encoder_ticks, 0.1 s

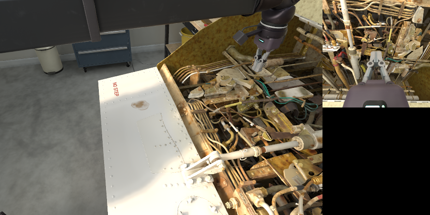R joints -51 304 301 0 -90 -1, 737 840 1195, 0 0 -100, -79 61 0, 0. Torso joints 890. Camera 755 248 1502, -37 65 -66, 87 50 1
1472,304,301,2051,1025,2031,0,890

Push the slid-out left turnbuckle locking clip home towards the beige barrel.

1471,305,301,2050,1025,2032,0,885
